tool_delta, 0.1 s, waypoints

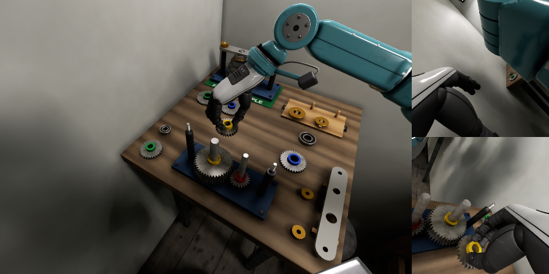R 52 325 322, 0 100 1, -98 0 -21, 17, tips 15 30 124, 24 61 125, 6 62 125. L -360 228 -130, 10 88 47, -20 48 -85, 96, tips 15 12 123, 21 -106 124, 4 -106 125. Base. Head -16 50. Camera 433, 0 76 65, 100 0 0

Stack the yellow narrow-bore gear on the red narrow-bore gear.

R556495449500501497486t501516495i499492498m500491496 L500501500499500499500 B500500500 E501500
